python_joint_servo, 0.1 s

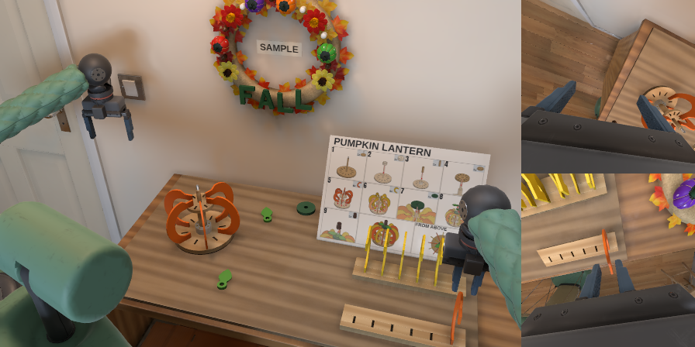R joints 126 72 -115 112 104 -95 21, 662 -468 198, 0 0 -100, 29 -96 0, 26. L joints 118 78 -96 105 101 -108 54, 639 573 265, 0 0 -100, 42 -91 0, 110. Torso joints 516. Camera -173 -580 1022, 66 49 -57, 57 -82 -5
right.servo_j([2.207, 1.252, -1.999, 1.947, 1.807, -1.665, 0.373])
right.gripper.move(0.026)
left.servo_j([2.062, 1.369, -1.682, 1.838, 1.766, -1.891, 0.934])
left.gripper.move(0.110)
torso.move(0.516)

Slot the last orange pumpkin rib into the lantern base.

right.servo_j([2.182, 1.260, -2.003, 1.956, 1.788, -1.643, 0.374])
